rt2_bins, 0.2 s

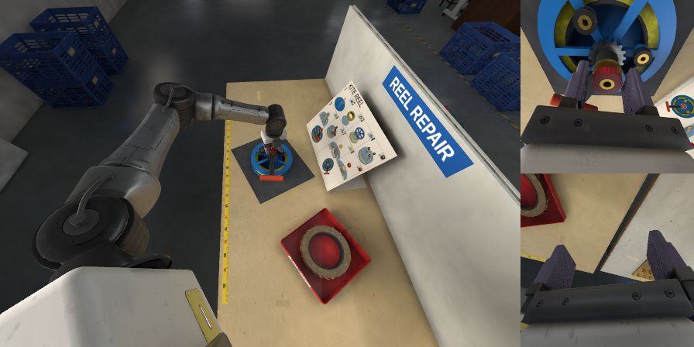R 400 -340 361, 0 0 -100, 0 -100 0, 94. L 539 403 120, 0 0 -100, 95 -32 0, 44. Head 52 60. Camera 200 53 740, 30 39 -87, 79 -61 0

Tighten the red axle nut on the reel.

0 128 128 128 128 128 128 0 128 128 128 128 128 217 135 128 128
